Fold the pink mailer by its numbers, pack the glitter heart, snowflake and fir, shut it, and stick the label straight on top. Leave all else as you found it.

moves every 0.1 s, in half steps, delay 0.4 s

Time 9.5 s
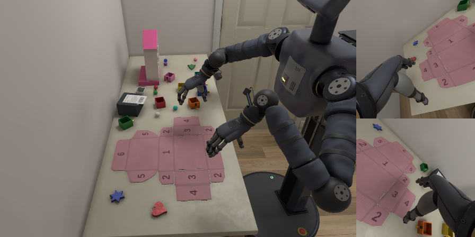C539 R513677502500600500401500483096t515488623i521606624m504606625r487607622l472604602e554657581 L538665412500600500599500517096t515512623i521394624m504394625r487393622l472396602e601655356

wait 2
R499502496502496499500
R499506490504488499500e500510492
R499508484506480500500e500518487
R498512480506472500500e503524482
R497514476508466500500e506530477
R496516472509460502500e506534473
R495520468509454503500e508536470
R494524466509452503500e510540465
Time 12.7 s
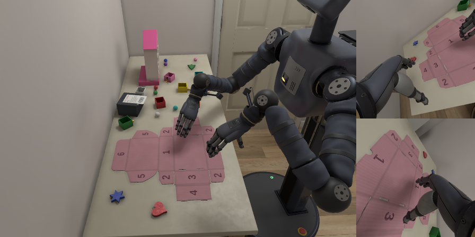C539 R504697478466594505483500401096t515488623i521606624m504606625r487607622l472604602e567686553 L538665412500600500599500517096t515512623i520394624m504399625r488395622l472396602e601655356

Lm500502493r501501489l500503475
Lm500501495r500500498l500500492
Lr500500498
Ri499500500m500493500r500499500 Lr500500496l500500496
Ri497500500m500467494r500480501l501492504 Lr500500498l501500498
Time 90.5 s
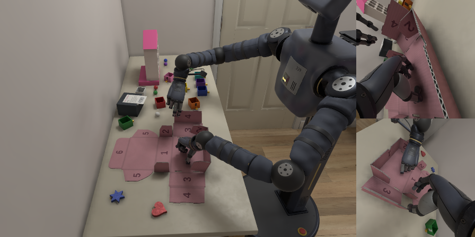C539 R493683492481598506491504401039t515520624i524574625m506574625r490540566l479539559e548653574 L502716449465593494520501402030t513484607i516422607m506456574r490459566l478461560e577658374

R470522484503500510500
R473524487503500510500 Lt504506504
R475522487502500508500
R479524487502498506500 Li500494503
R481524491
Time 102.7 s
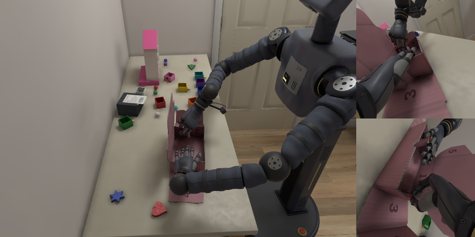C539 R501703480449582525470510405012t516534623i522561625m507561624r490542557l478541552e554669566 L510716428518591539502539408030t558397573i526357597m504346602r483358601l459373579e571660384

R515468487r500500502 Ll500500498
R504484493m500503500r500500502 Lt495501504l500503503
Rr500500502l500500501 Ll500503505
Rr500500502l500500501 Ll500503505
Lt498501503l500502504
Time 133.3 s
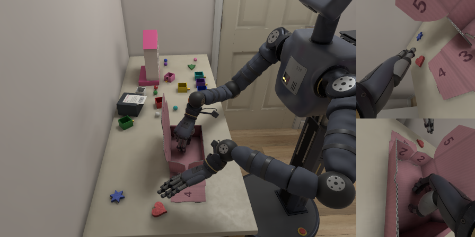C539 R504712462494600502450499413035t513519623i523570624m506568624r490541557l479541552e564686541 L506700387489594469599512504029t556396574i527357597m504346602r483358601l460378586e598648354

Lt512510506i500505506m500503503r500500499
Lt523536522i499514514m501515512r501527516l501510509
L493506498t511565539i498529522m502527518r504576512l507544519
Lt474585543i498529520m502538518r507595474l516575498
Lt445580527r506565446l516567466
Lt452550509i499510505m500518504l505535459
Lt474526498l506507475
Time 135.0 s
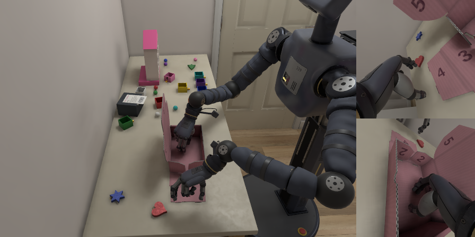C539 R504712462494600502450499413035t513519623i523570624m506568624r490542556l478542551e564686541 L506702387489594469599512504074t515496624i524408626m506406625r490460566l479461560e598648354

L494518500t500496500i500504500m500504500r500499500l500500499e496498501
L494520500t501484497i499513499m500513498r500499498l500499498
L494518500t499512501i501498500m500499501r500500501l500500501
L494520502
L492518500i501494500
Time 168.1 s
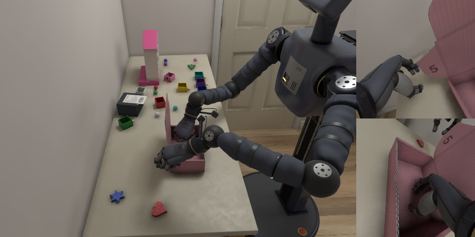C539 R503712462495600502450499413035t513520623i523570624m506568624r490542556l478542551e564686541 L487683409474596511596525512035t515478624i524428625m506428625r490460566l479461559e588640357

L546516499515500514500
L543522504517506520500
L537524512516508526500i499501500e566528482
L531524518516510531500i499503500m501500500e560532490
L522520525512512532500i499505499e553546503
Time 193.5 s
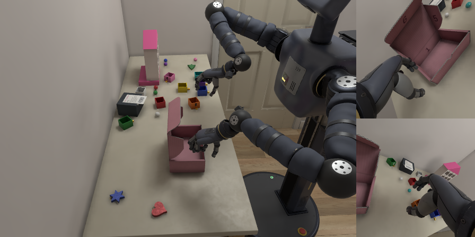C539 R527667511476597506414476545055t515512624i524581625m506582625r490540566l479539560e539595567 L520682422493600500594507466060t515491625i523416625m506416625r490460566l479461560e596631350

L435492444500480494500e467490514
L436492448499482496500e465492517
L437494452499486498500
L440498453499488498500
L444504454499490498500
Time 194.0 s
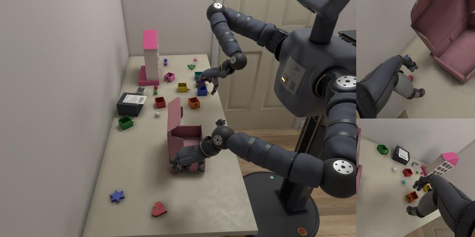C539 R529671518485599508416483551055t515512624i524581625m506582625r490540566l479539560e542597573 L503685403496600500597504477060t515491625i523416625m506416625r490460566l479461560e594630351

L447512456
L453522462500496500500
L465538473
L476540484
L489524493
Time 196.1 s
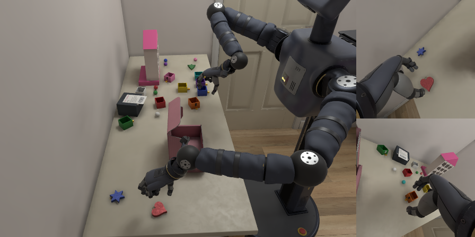C539 R530670518485599509416483551055t515512624i524581625m506582625r490540566l479539560e542597573 L479691384500600500600500492060t515491625i523416625m506416625r490460566l479461560e580633360

L499548498
L499542498
L500538500
L501534502
L501528502
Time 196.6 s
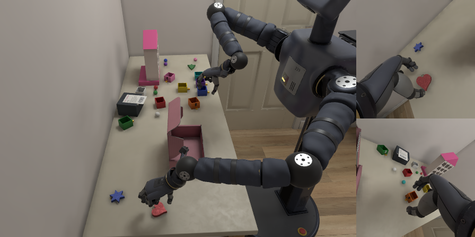C539 R530670518485599509416483551055t515512624i524581625m506582625r490540566l479539560e542597573 L479703383500600500600500492061t515492625i523415625m506415625r490460566l479461560e579638362

L500516500
hold
hold
Lt500497500i500504500m500504500
Lt500496500i500505500m500505500
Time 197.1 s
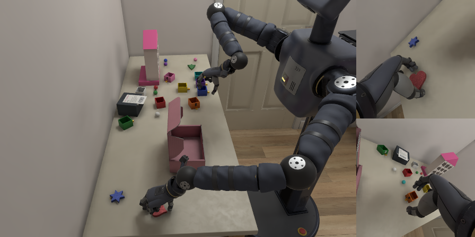C539 R530671518485599509416483551055t515512624i524581625m506582625r490540566l479539560e542597573 L478712383500600500600500492061t515492625i523415625m506415625r490460566l479461560e578642365

Li500505500
Lt500496500i500505500m500505500
Lt500496500i500505500m500505500
R500500500 Lt500496500i500505500m500505500
Lt500495500i500505500m500505500
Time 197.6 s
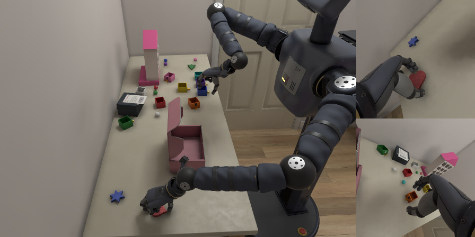C539 R530670519485599509416483551055t515512624i524581625m506582625r490540566l479539560e542597573 L478713383500600500600500492057t515491625i523419625m506419625r490460566l479461560e578643365

Li500505500m500505500
Lt500495500i500505500m500505500
Lt501500500i500506500m500499500
Li500506500m500499500
Lt500496499i500501499m500502499
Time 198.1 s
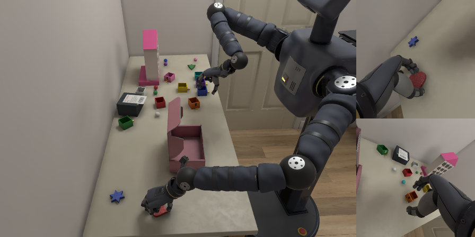C539 R530670519485599509416483551055t515512624i524581625m506582625r490540566l479539560e542597573 L478713383500600500600500492047t515487625i524425626m506426625r490460566l479461560e578643365

Lt500490499i500503499m500506499r500500498l500500498
Lt501484498i499506498m500508498r500500497
Lt501484498i499507499l501500497
Lt501485498i499507499m500508498r500500497
Lt501485498r500500497l501499498
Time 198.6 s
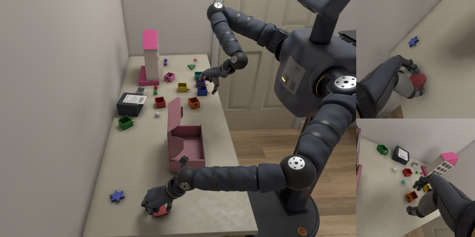C539 R530671519485599509416483551055t515512624i524581625m506582625r490540566l479539560e542597573 L478713383500600500600500492043t515486624i524429625m506428625r490460566l479461560e578643365

Lm500508498r500500497l500500498
Lr500500497l500500498
L500502500
L500492500r500499497l500499498
L502476499
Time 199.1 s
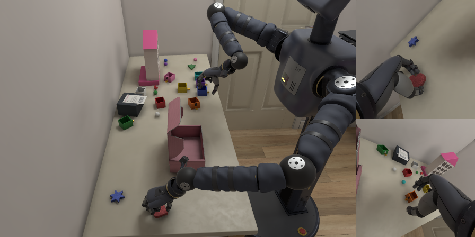C539 R530670519485599509416483551055t515512624i524581625m506582625r490540566l479539560e542597573 L478713383500600500600500492037t515484624i524432625m506430625r490460561l479460556e578643365

L513450496t500491499i500504499m500505499l500499498
L529430493498498501500r499499499l500499498
L543420495500496500500r499499499e542458458
L552420501500496500500t500490498e546458459
L559420507499494498500t500489498i499504499m499507498r500499499e550456460
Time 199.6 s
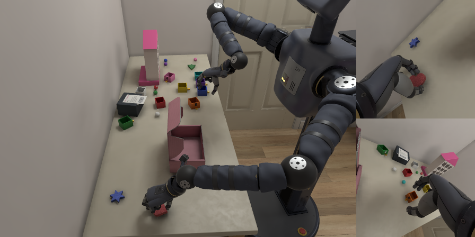C539 R530671518485599509416483551055t515512624i524581625m506582625r490540566l479539560e542597573 L479710383500600500600500492035t515482624i524432625m506431625r491459558l479459553e578642364

L562422517499492498500t501488498m499508497
L568424530501490498500r500499499
L569424542502488499500t500486498i500505500m500511497
L567432555500486500500
L563442569499484498500
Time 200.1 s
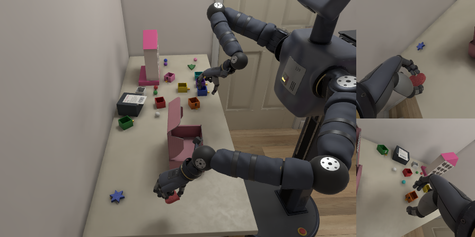C539 R530671518485599509416483551055t515512624i524581625m506582625r490540566l479539560e542597573 L492689383500600499600500496033t515481624i524434624m506430626r490458556l478458551e589631353

L553454584501484498500
L542468596501484498500
L531484603499484498500e443494526
L522494606500486500500e427498541
L511504605500488500500e421506549
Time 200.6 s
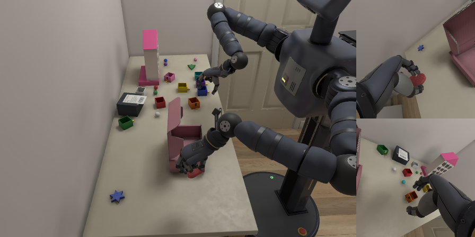C539 R530670518485599509416483551055t515512624i524581625m506582625r490540566l479539560e542597573 L510671396499600499600501509031t515480624i524436625m506431626r490457556l478458551e598625348

L502514602501488498500e419508556
L495522595501488498500
L492522592500490500500t500489498i499502499
L489526587500492500500t500491498i499501499m500508497
L486530584500492500500
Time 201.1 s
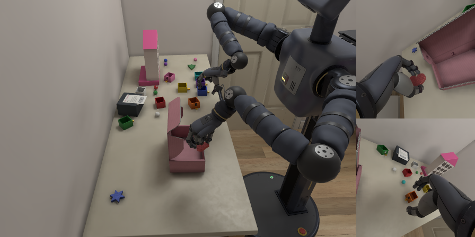C539 R530670519485599509416483551055t515512624i524581625m506582625r490540566l479539560e542597573 L516668423500600500598501522031t515480624i524436625m506432626r490457556l478458551e583624356

L482532579500494500500e447516574
L481532577500494500500e454512570
L480532571
L479534567500496500500
L477536561501496502500
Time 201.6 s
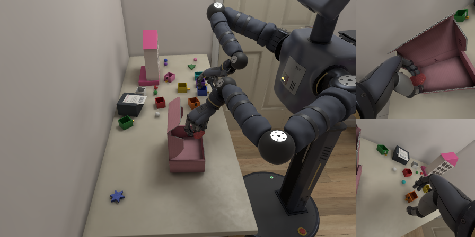C539 R530671519485599509416483551055t515512624i524581625m506582625r490540566l479539560e542597573 L514675447500600500595500530031t515480624i523435625m506432625r490457556l478458551e564629376

L476536558
L474540552500498500500
L475542543
L485552526e497520530
L494560508t499489499i500502500e503524511
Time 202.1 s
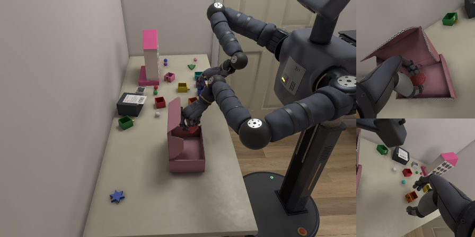C539 R530670519485599509416483551055t515512624i524581625m506582625r490540566l479539560e542597573 L508685466500600500594500534031t515480624i523435625m506432625r490457556l478458551e555634395

L500566500t499491499i500501500e507530504
L501564498e509532503
L502564499e510532505
L500560500e509530508
L500538500
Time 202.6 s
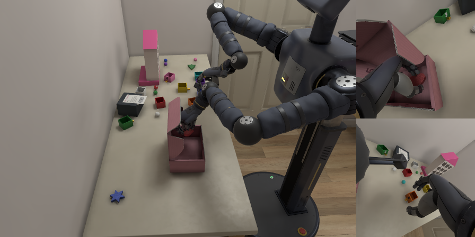C539 R530671519485599509416483551055t515512624i524581625m506582625r490540566l479539560e542597573 L504699473501600499594500535031t515480624i523435625m506432625r490457556l478458551e553640405

hold
L502506499t500489498
Lt501487498i500501500m500508497
L498500501500500500500t501485497i500502500
hold
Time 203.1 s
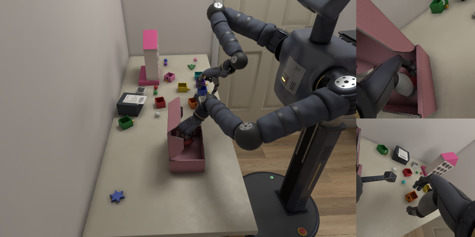C539 R530670519485599509416483551055t515512624i524581625m506582625r490540566l479539560e542597573 L504712473500600500594500535031t514481624i523436625m506433625r490457556l478458551e555648407

hold
hold
hold
hold
hold
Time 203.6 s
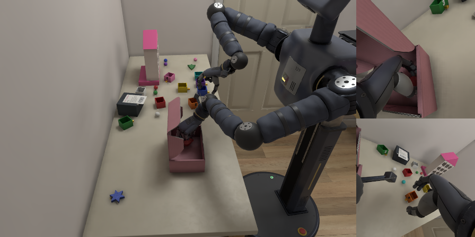C539 R530671519485599509416483551055t515512624i524581625m506582625r490540566l479539560e542597573 L504711473500600500594501535031t515481624i524436625m506433625r490457556l478458551e555648407

hold
Lt500488498m500509497
Lt500494500i500501500m500504499
Lt500501500i500499500m500499500
Lt500501500i500498500m500498500
Lt500502500i500497500m500497500
Lt500503500i500496500m500496500
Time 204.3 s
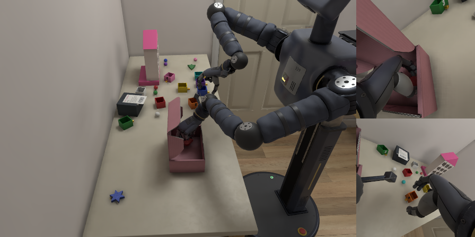C539 R530670519485599509416483551055t515512624i524581625m506582625r490540566l479539560e542597573 L504711473499600500594501535030t515480624i524436625m506433625r490457556l478458551e555648407

Lt500508499i500486500m500490500r500501502l500501502
Lt500512500i500478500m500483500r500501503l500501503
Lt500507500i500484500m500487500r500500505l501503504
L500498500t500502500i500494500m500495500r500500505l501501505
Li500501500r500501503
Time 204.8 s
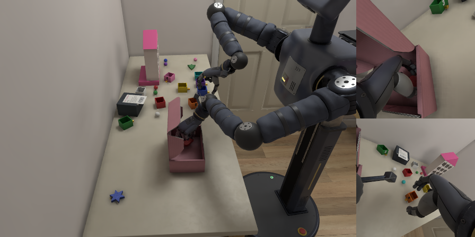C539 R530671519485599509416483551055t515512624i524581625m506582625r490540566l479539560e542597573 L504712473500600500594500535039t515484624i524432625m506428625r490457556l478458551e555648407

L500490500r500500502l500500503
L502478499r500500502
L504468499r500500502l500500502
L502464499r500500502
L500462500
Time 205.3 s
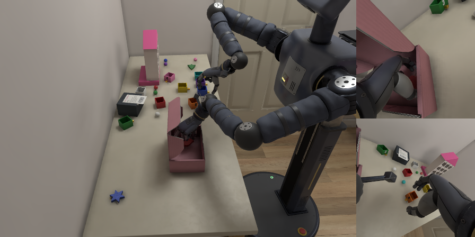C539 R530670519485599509416483551055t515512624i524581625m506582625r490540566l479539560e542597573 L504711473500600500594500535062t514492624i524414625m506415625r490459562l479461557e555648407

L499460498r500501501
L500460500
L500460500r500501501e493476498
L500460500e493474498
L500460500e494476495
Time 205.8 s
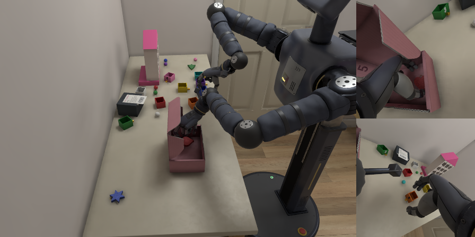C539 R530670519485599509416483551055t515512624i524581625m506582625r490540566l479539560e542597573 L504702473500600500594500535062t514492624i524415625m506415625r490459565l478461559e554645406

L502470499
hold
L500498500
hold
Lt501499500i500501500m500501500
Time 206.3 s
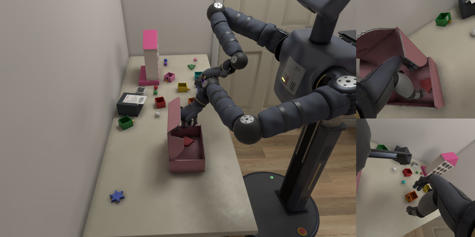C539 R530671519485599509416483551055t515512624i524581625m506582625r490540566l479539560e542597573 L504692473500600500594501535062t514492624i524415625m506415625r490460566l479461560e553639405

L517496487
L539490463500502500500
L552488438t500499500
L552490424502504499500
L546494417502506499500e543492408
L543498414502508501500e552486403
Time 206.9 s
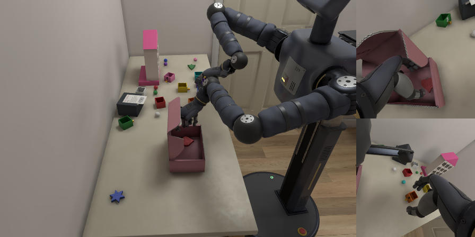C539 R530671519485599508416483551055t515512624i524581625m506582625r490540566l479539560e542597573 L505691472500600500594500535061t515491624i524415625m506415625r490460566l479461560e553638403

L541502408502508501500e564488401
L537504401504510501500e579490401
L523506397506510500500e590490404
L506510396508510498500e593486413
L480508399506508494500e575478438
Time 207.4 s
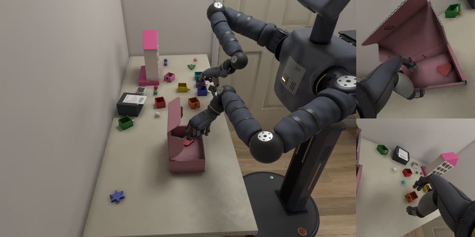C539 R530670518485599508416483551055t515512624i524581625m506582625r490540566l479539560e542597573 L518689452499600501595501531060t515491624i524416625m506416625r490460566l479461560e562636381

L459500406503506491500
L449492415498508494500
L447490422494514500500
L447492428492516502500
L445492435495516504500
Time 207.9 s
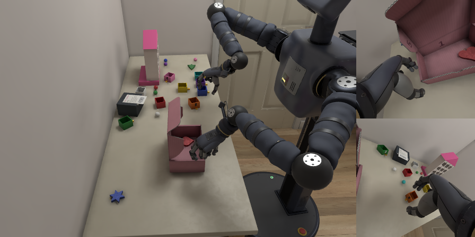C539 R530670518485599509416483551055t515512624i524581625m506582625r490540566l479539560e542597573 L521691425501600507597498522060t515491624i524416625m506416625r490460566l479461560e584633357

L441496443495514506500
L439498450495512506500
L441500455497510503500e480490510
L444500459e475492514
L460500470499502502500
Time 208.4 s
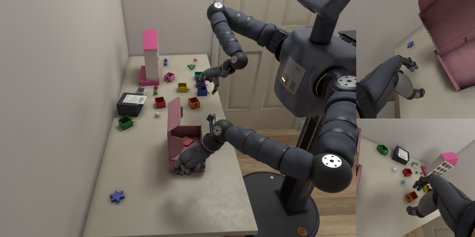C539 R530670518485599509416483551055t515512624i524581625m506582625r490540566l479539560e542597573 L506689405503600503599497511060t515491624i524416625m506416625r490460566l479461560e590629353

L483502486
hold
hold
hold
hold
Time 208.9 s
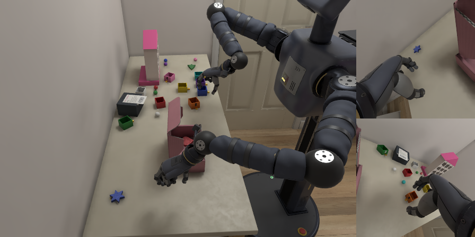C539 R530671519485599509416483551055t515512624i524581625m506582625r490540566l479539560e542597573 L491689393500600500600500503060t515491624i524416625m506416625r490460566l479461560e586628355

B502500499
L500500500 B511500495
B526500489
B540499483
B547499480
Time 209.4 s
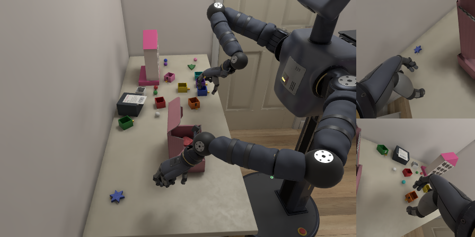C539 R530671519485599509416483551055t515512624i524581625m506582625r490540566l479539560e542597573 L491689393500600500600500503060t515491624i524416625m506416625r490460566l479461560e586628355

B545499482
B534500487
B517500493
hold
hold
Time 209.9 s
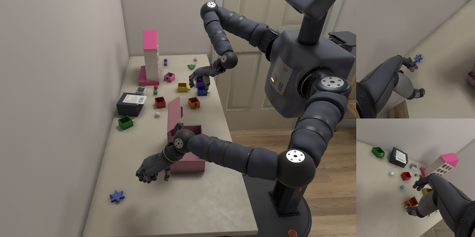C539 R517670521485598509418483555055t515512624i524581625m506582625r490540566l479539560e531597575 L472689398500600500600500499060t515491624i524416625m506416625r490460566l479461560e565628356

hold
hold
hold
hold
hold
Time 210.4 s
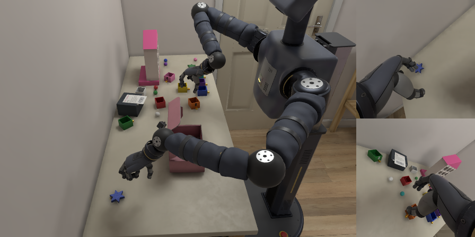C539 R509670523486599510420483557055t515512624i524581625m506582625r490540566l479539560e525597577 L461688400500600500600500496060t515491624i524416625m506416625r490460566l479461560e553628356

hold
hold
L464490492500494500500t500497500i500503500m500502500
L428482484500488500500i500502500m500501500
L412486485500488500500t500492500i500504500m500503500r500500498l500500499
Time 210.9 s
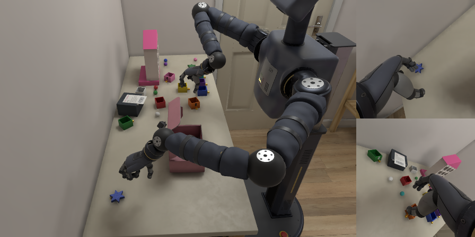C539 R509671523486599510420483557055t515512624i524581625m506582625r490540566l479539560e525597577 L461689401500600500600500496060t515491624i524416625m506416625r490460566l479461560e553628356

L412504487500490500500t500498500i500501500m500501500r499500500l501500500
L428524488500492500500t500494500i500504500m500504500r500500499l500500499
L447538491498494501500t500501500i500501500m500502500r500500501l500500501
L471530494
hold
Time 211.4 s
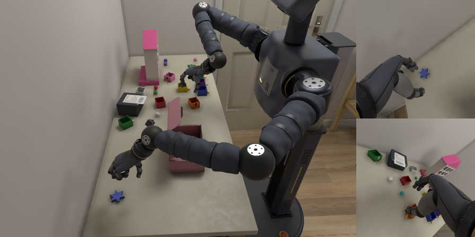C539 R509671523486599510420483557055t515512624i524581625m506582625r490540566l479539560e525597577 L449686398500600500600500502054t515487624i524418625m506417625r490460566l478461559e545628363

hold
hold
L501510502500496500500t500502500i500498500m500498500
L499524502500494500500e499502504
L499540504500492500500t500502500
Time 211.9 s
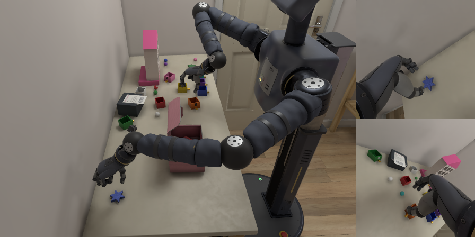C539 R509671523486599510420483557055t515512624i524581625m506582625r490540566l479539560e525597577 L437692397501600500600499507050t515485624i524420625m506420625r490460566l478461560e537632373

L499546502500492500500
L499552504500492500500
L499548502501492502500
L500546500
L500540500
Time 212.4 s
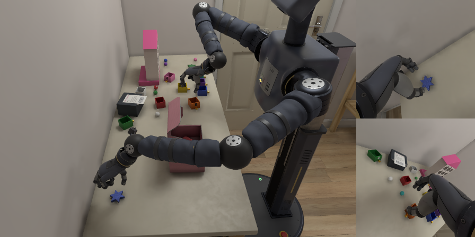C539 R509671523486599510420483557055t515512624i524581625m506582625r490540566l479539560e525597577 L437697397500600500599500511054t515487624i524419625m506418625r490460566l478461560e536633374

L500534500
L500528500
L501516502
hold
L502504499
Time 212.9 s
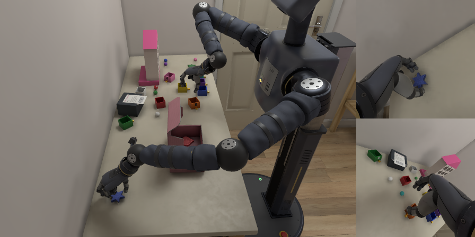C539 R509670523486599510420483557055t515512624i524581625m506582625r490540566l479539560e525597577 L437709398500600500599500516054t515488624i524419625m506418625r490460566l478461560e535639378

Lt500495500i500504500m500504500
Lt500494500i500505500
Li500505500m500505500
Li500505500m500505500
Lt500495500i500505500m500505500
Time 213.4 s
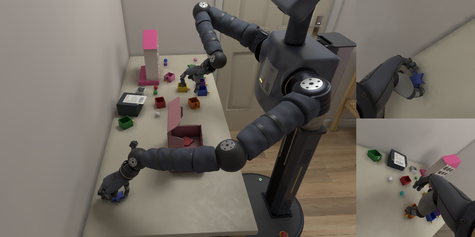C539 R509670523486599510420483557055t515512624i524581625m506582625r490540566l479539560e525597577 L437713398500600500599500516054t515488624i524419625m506418625r490460566l478461560e535641379

Li500505500m500504500
Lt500501500i500505500m500504500
Lt500501500i500505500m500499500
Li500505500m500499500
L500504500i500505500
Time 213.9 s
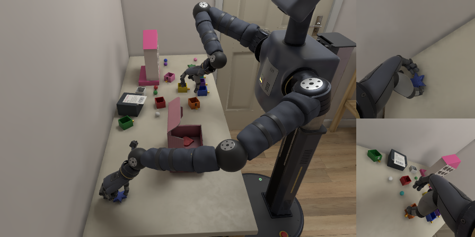C539 R509670523486599510420483557055t515512624i524581625m506582625r490540566l479539560e525597577 L437713398500600500599500516043t515485624i524427625m506426625r490460566l478461560e535641379

Li500505500
Li500505500
Li500506500
L502504499i500506500
L502504499499500498500i500507500
